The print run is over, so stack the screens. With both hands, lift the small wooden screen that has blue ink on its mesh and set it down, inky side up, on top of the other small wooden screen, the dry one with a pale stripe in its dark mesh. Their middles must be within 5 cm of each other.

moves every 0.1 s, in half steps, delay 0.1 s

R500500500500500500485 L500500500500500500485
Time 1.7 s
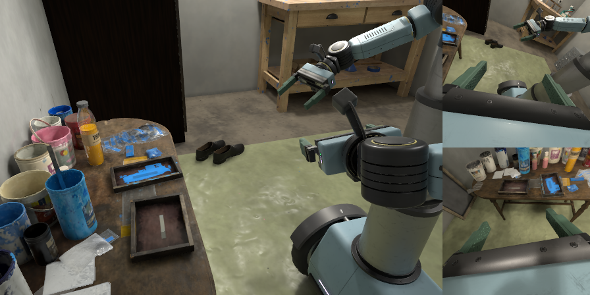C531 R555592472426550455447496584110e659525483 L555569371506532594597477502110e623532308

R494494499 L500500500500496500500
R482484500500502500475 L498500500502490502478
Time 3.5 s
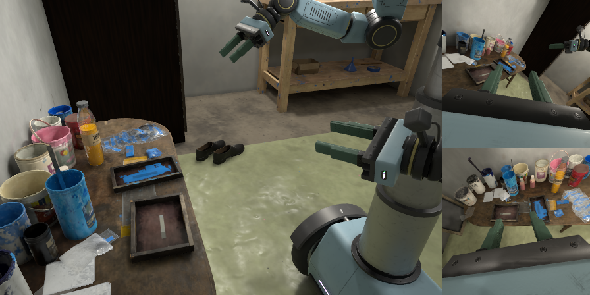C531 R503557470427558464456499590052e618543486 L548567369422510562558474577052e662540328

R425476494502504498500 L493496497508464500500
R423480495501504496500 L489494498508464498500
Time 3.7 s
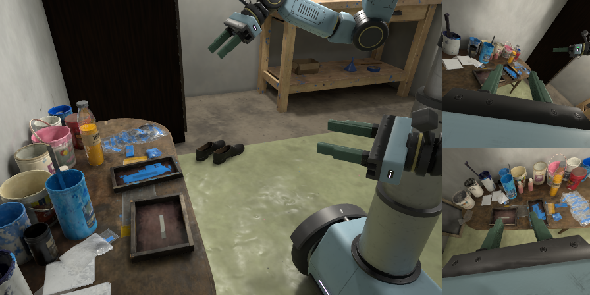C531 R494554470427559466457499590052e609544486 L548566368414508551547471583052e666540335

R421484495e414496482 L481492506503468497500
R421490495502504498500e415494466 L473488518498474492500
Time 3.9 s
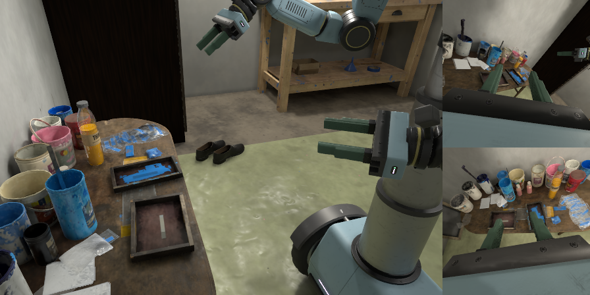C531 R484552469428561467458500591052e594543484 L546565369407508537533469589052e668541345

R427496496501504496500e424490470 L469480527496482493500e459500407
R435500494 L474480522495490495500e430492362
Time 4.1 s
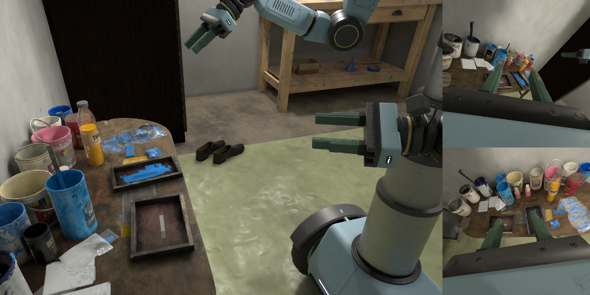C531 R475551469428562469460500592052e586542480 L542563372405511530525469592052e664541336

R446504496502502498500 L474486522492494492500e410488379
R461506498 L463488535486492485500
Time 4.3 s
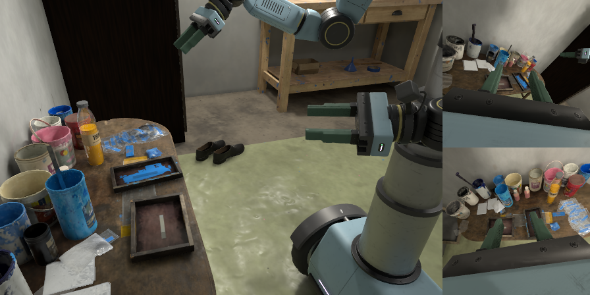C531 R469552468429563469460500592052e580540479 L539562374405514527522471593052e655540323

R476504501500502500500 L452484550481490480500
R490502500 L445480559478488476500
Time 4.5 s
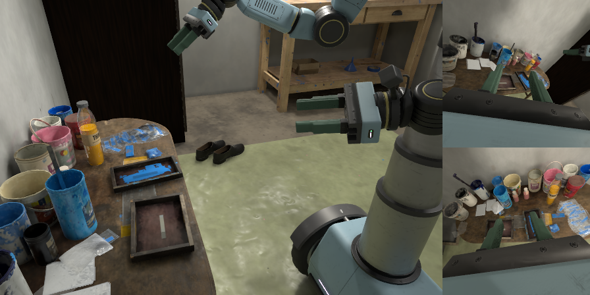C531 R466552468428563470461500592052e577540479 L534560379405523522516476596052e643540320

L442476564476486475500
L440476564476482477500
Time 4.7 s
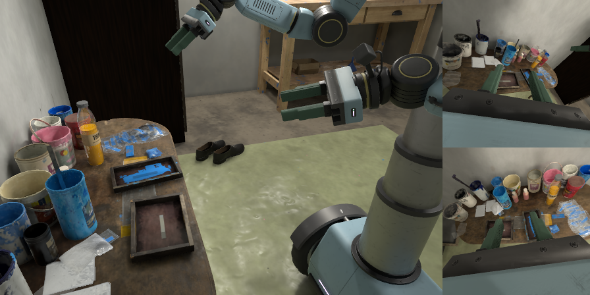C531 R466552468428563470461500592052e577539478 L528557386407533514509484598052e631542325

L444478560479480478500
L454480549484480481500
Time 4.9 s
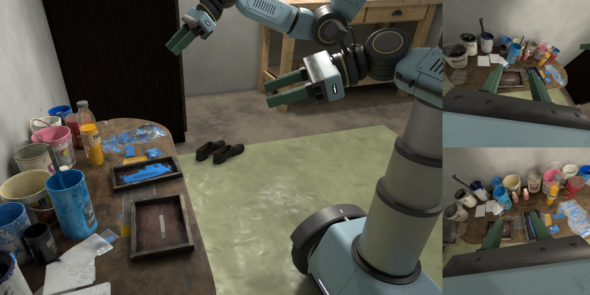C531 R466552468428563470461500592052e577539478 L521555393409541504501492600052e621543336

L464484539487482487500
L473488526490486490500
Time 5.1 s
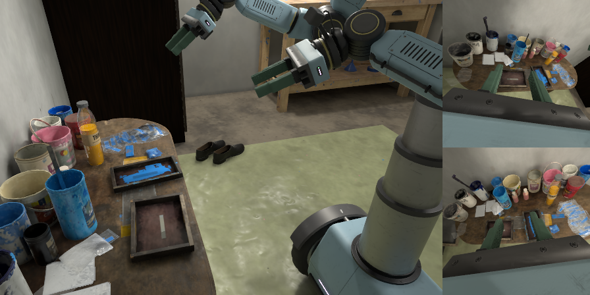C531 R466552468428563470461500592052e577539478 L517553398411546496494497600052e615542346

L485492516494492493500
L493496506
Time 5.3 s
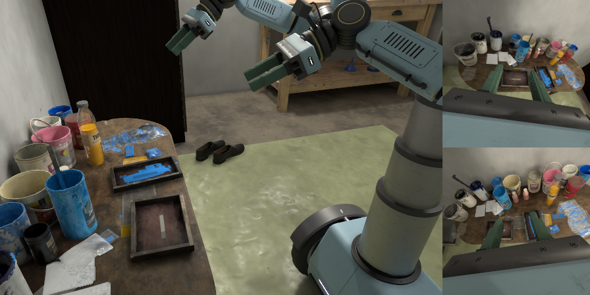C531 R466552468428563470461500592052e577540478 L515552400413548492490500600052e612542351

hold
hold
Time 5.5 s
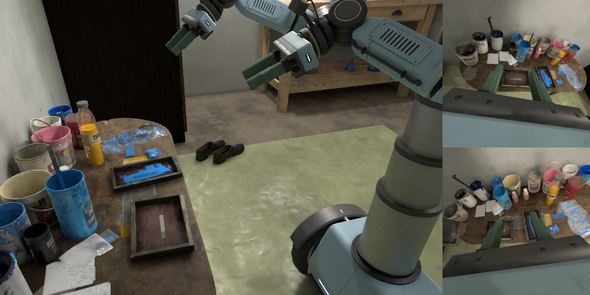C531 R466552468428563470461500592052e577540478 L515552400413549491490500600052e612541351

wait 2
R500506500 L500506500
R500512500e500512500 L500514500e503514503
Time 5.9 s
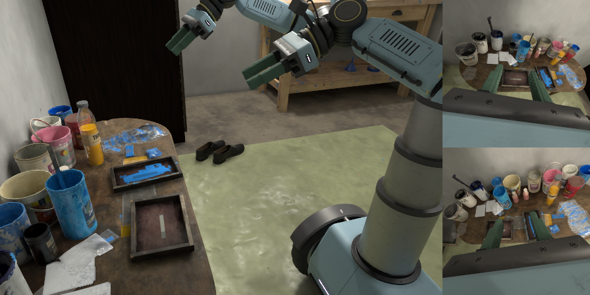C531 R466552468428563470461500592052e577540478 L515552400413549491490500600052e612541351

R500520500e498522500 L500520500e503524503
R500526500e498528500 L500524500e500530502
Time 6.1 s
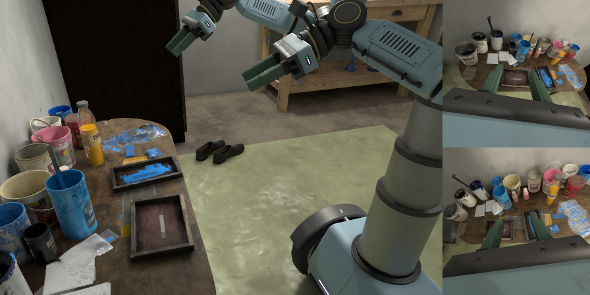C531 R466554468428563470461500592052e577542478 L515554400413549491490500600052e612544351

R500530500e498532500 L500530500e498532500
R500538500e500538500 L500538500e500538500
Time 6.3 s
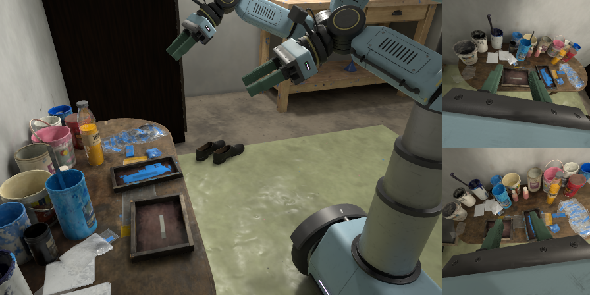C531 R466557468428563470461500592052e577545478 L515557400413549491490500600052e612548351

R500544500e500540500 L500544500e500540500
R500550500e502542500 L500548500e502540500
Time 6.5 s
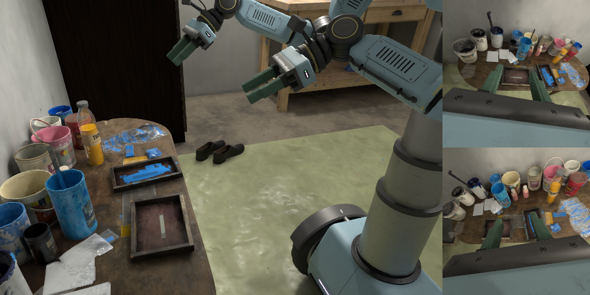C531 R466561468428563470461500592052e577548478 L515560400413549491490500600052e612550351

R500550498e502542498 L500550500e502542500
R500544498e500542498 L500546500e502542500
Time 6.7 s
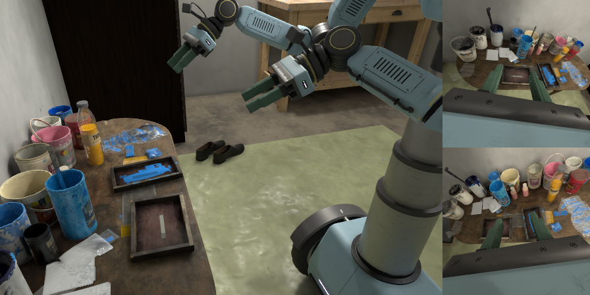C531 R466568468428563470461500592052e578555478 L515567400413548491490500600052e613557351

R500540500e500542500 L500542500e500542500
R500538500e500542500 L500538500e500542500
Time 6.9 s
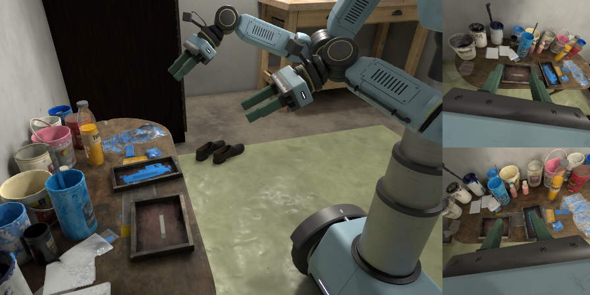C531 R466571468428563470461500592052e578557478 L515571400413548491490500600052e613559351

R500538500e498540500 L500538500e500540500
R500542500e500540500 L500542500e500540500
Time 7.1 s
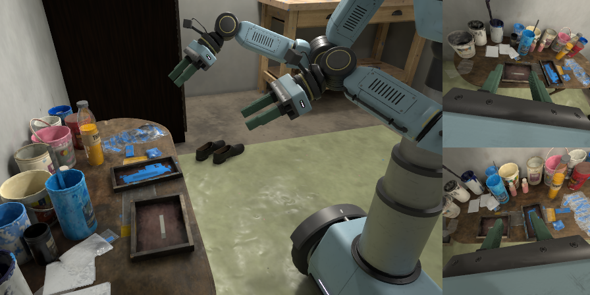C531 R466577468428563470461500592052e578564478 L515576400413548491490500600052e613566351

R500540500e500540500 L500540500e500540500
R500540500e500540500 L500540500e500540500
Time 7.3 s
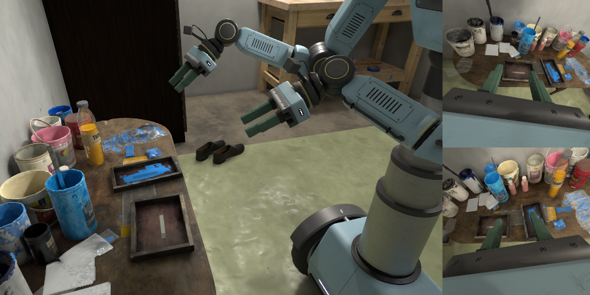C531 R466581468428563470461500592052e578568478 L515581400413548491490500600052e613570351

R500538500e498540500 L500540500e500540500
R500542500e500540500 L500542500e500540500
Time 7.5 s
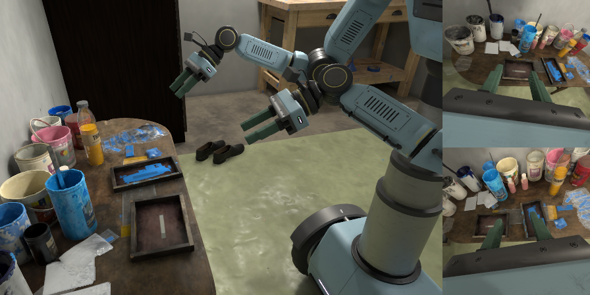C531 R466586468428563470461500592052e578573478 L515585400413548491490500600052e613575351

R500540500e500540500 L500540500e500540500
R500540500e500540500 L500540500e500540500
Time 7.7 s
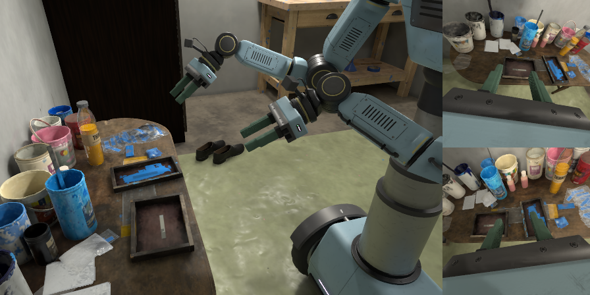C531 R466590468428563470461500592052e578577478 L515590400413548491490500600052e613579351

R500538500e498540500 L500538500e500540500
R500538500e498540500 L500538500e498540500
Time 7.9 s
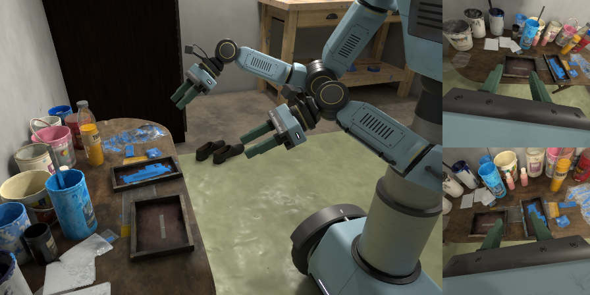C531 R466595468428563470461500592052e578581478 L515594400413548491490500600052e613583351

R500542500e500542500 L500542500e500542500
R500542500e500542500 L500540500e500542500
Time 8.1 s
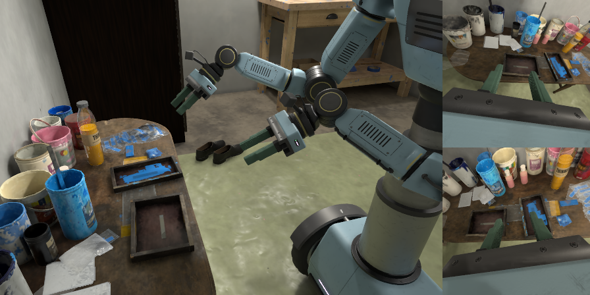C531 R466599468428563470461500592052e578586478 L515599400413548491490500600052e613588351

R500544500e500542500 L500544500e500542500
R500542500e500540500 L500542500e500540500
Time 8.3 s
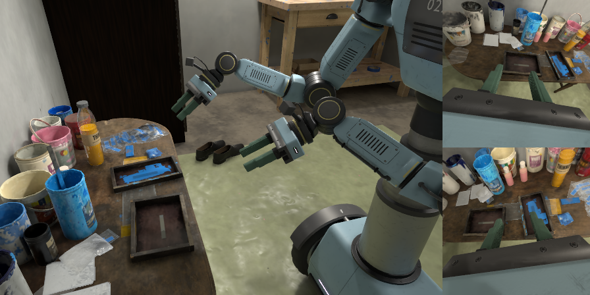C531 R466603468428563470461500592052e578588478 L515602400413548491490500600052e613590351

R500540500e500540500 L500540500e500540500
R500538500e500540500 L500538500e500540500
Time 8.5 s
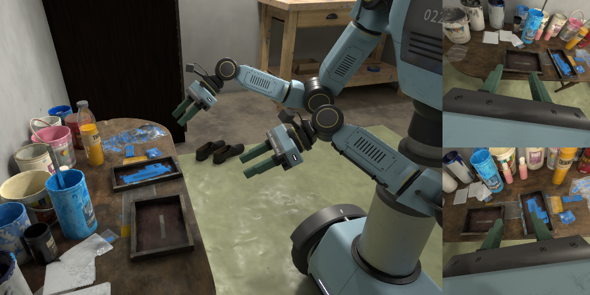C531 R466608468428563470461500592052e578595478 L515608400413548491490500600052e613597351

R500540500e500540500 L500540500e500540500
R500538500e500540500 L500540500e500540500
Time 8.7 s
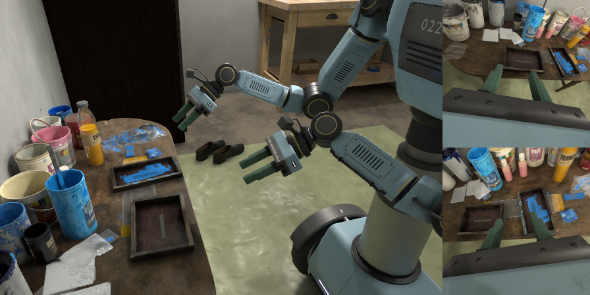C531 R466613468428563470461500592052e578599478 L515612400413548491490500600052e613601351

R500540500e500540500 L500540500e500540500
R500540500e500540500 L500538500e500540500
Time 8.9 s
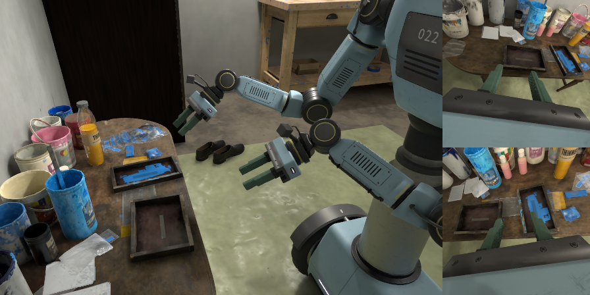C531 R466616468428563470461500592052e578601478 L515616400413548491490500600052e613604351

R500540500e500540500 L500538500e500540500
R500540500e500540500 L500540500e500540500
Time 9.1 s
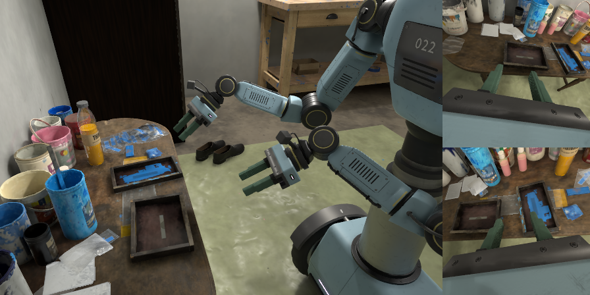C531 R466621468428563470461500592052e578608478 L515621400413548491490500600052e613610351

R500540500e500540500 L500540500e500540500
R500540500e500540500 L500540500e500540500
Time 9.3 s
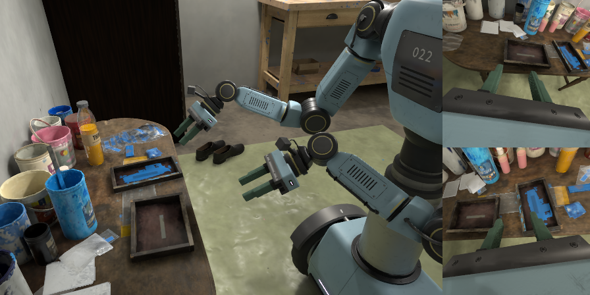C531 R466625468428563470461500592052e578610478 L515624400413548491490500600052e613612351

R500540500e500540500 L500542500e500540500
R500540500e500540500 L500542500e500540500
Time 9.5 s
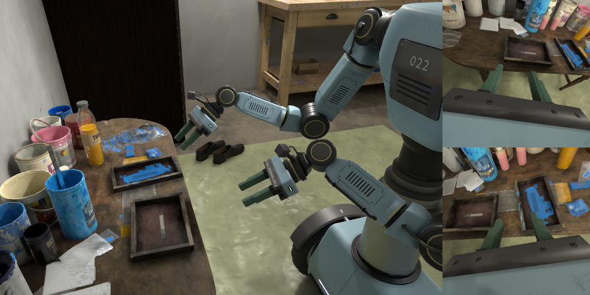C531 R466630468428563470461500592052e578617478 L515630400413548491490500600052e613619351

R500538500e498540500 L500538500e500540500
R500540500e500540500 L500538500e500540500
